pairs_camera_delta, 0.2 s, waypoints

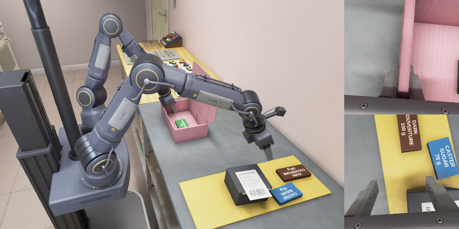R 327 124 815, 43 69 58, 20 55 -81, 71. L 15 -26 1252, 40 68 61, 29 54 -79, 10. Base. Camera 708, 0 -83 -56

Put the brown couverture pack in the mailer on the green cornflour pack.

R: position x=+58 y=+24 z=+5 rotation rx=+0.3 ry=-0.8 rz=-2.4 | L: position x=+0 y=+8 z=+8 rotation rx=+0.5 ry=+0.7 rz=-1.8 grip=-1 | base forward=+0 left=+0 turn_left=+0.0
